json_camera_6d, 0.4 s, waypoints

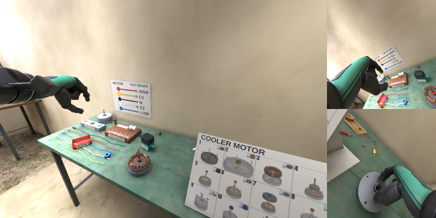R 636 390 366, -1 93 37, 25 -36 90, 48, tips 15 15 124, 24 78 125, 6 78 125, -10 40 66, -21 39 60. L -260 -16 379, 4 56 83, -7 83 -55, 19, tips 15 -23 124, 15 -71 125, 7 -43 74, -10 -41 66, -21 -39 60. Base. Camera 1367, 1 -93 -37
{"right": {"position": [0.636, 0.390, 0.366], "rotation": [-0.969, -0.104, 0.223, 0.246, -0.360, 0.900], "gripper": 0.048, "thumb": [0.015, 0.015, 0.124], "index": [0.024, 0.078, 0.125], "middle": [0.006, 0.078, 0.125], "ring": [-0.010, 0.040, 0.066], "little": [-0.021, 0.039, 0.060]}, "left": {"position": [-0.260, -0.016, 0.379], "rotation": [0.997, 0.040, -0.073, -0.074, 0.829, -0.555], "gripper": 0.019, "thumb": [0.015, -0.023, 0.124], "index": [0.015, -0.071, 0.125], "middle": [0.007, -0.043, 0.074], "ring": [-0.010, -0.041, 0.066], "little": [-0.021, -0.039, 0.060]}, "base": [0.000, 0.000, 0.000]}

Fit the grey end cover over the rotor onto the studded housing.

{"right": {"position": [0.637, 0.403, 0.371], "rotation": [-0.969, -0.104, 0.225, 0.247, -0.362, 0.899], "gripper": 0.048, "thumb": [0.015, 0.015, 0.124], "index": [0.024, 0.078, 0.125], "middle": [0.006, 0.078, 0.126], "ring": [-0.010, 0.040, 0.067], "little": [-0.021, 0.038, 0.059]}, "left": {"position": [-0.260, -0.016, 0.379], "rotation": [0.997, 0.040, -0.073, -0.074, 0.828, -0.555], "gripper": 0.019, "thumb": [0.015, -0.024, 0.124], "index": [0.015, -0.070, 0.125], "middle": [0.007, -0.044, 0.074], "ring": [-0.010, -0.041, 0.065], "little": [-0.021, -0.039, 0.060]}, "base": [0.000, 0.000, 0.000]}
